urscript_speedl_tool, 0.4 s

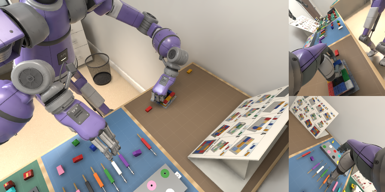R -140 430 231, 0 100 0, 85 0 -52, 96, tips 15 -12 123, 21 106 124, 4 106 125, -13 107 122. L 49 635 540, 1 100 -1, 64 0 77, 4, tips 19 -33 106, 19 -59 108, 7 -45 63, -11 -43 56. Base. Camera 655, -3 75 67, 100 4 0

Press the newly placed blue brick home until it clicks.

speedl(in_tool([0.000, 0.000, 0.000, 0.00, 0.00, 0.00]), a=5) # right
rq_move(0) # right
set_thumb([0.000, 0.000, 0.000]) # right
set_index([0.000, 0.000, 0.000]) # right
set_middle([0.000, 0.000, 0.000]) # right
set_ring([0.000, 0.000, 0.000]) # right
speedl(in_tool([0.000, -0.001, -0.007, 0.00, 0.00, 0.00]), a=5) # left
rq_move(255) # left
set_thumb([0.000, 0.000, 0.000]) # left
set_index([0.000, 0.000, 0.000]) # left
set_middle([0.000, 0.000, 0.000]) # left
set_ring([0.000, 0.000, 0.000]) # left
set_base([0.000, 0.000, 0.000])
